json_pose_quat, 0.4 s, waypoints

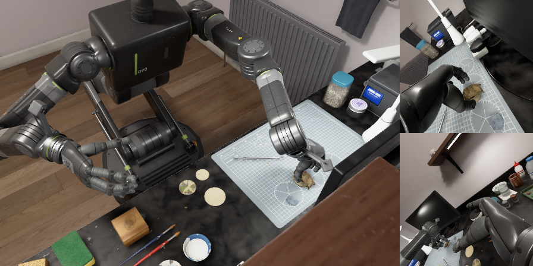R 542 -290 242, 38 91 -16, 93 -37 7, 96, tips 15 -12 123, 21 106 124, 4 106 125, -13 107 122, -28 104 102. L 722 145 36, 9 -2 -100, 4 -100 3, 53, tips 15 -13 124, 24 -80 125, 6 -81 125, -10 -40 66, -21 -39 60. Camera 972 -411 794, -54 39 -74, 59 81 0
{"right": {"position": [0.542, -0.290, 0.242], "rotation": [0.342, -0.616, -0.445, -0.552], "gripper": 0.096, "thumb": [0.015, -0.012, 0.123], "index": [0.021, 0.106, 0.124], "middle": [0.004, 0.106, 0.125], "ring": [-0.013, 0.107, 0.122], "little": [-0.028, 0.104, 0.102]}, "left": {"position": [0.722, 0.145, 0.036], "rotation": [0.012, 0.999, 0.018, 0.044], "gripper": 0.053, "thumb": [0.015, -0.013, 0.124], "index": [0.024, -0.080, 0.125], "middle": [0.006, -0.081, 0.125], "ring": [-0.010, -0.040, 0.066], "little": [-0.021, -0.039, 0.060]}}

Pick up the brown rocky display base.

{"right": {"position": [0.541, -0.289, 0.242], "rotation": [0.341, -0.616, -0.446, -0.552]}, "left": {"position": [0.724, 0.145, 0.022], "rotation": [0.014, 0.999, 0.019, 0.048], "gripper": 0.040, "thumb": [0.015, -0.019, 0.124], "index": [0.024, -0.076, 0.125], "middle": [0.006, -0.076, 0.125], "ring": [-0.010, -0.041, 0.066], "little": [-0.021, -0.039, 0.059]}}
